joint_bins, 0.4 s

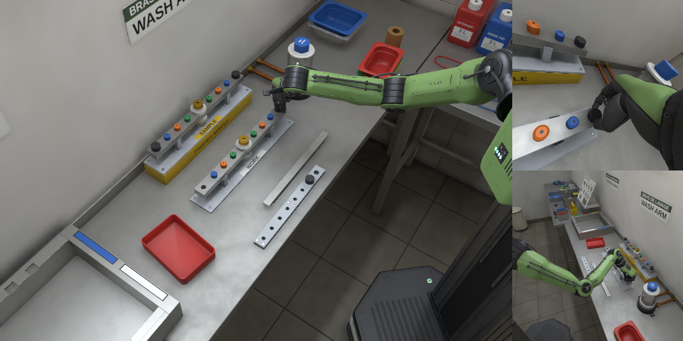R joints 22 39 76 -92 75, 492 -546 77, 0 0 -100, 4 -100 0, 8, tips 5 30 124, 22 61 125, 6 45 69, -10 41 62. Torso joints 776. Base. Camera 736 567 1183, -10 -61 -79, -99 14 1

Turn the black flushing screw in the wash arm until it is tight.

128 128 128 128 128 28 127 114 131 125 142 132 128 128 128 128 128 128 128 128 128 128
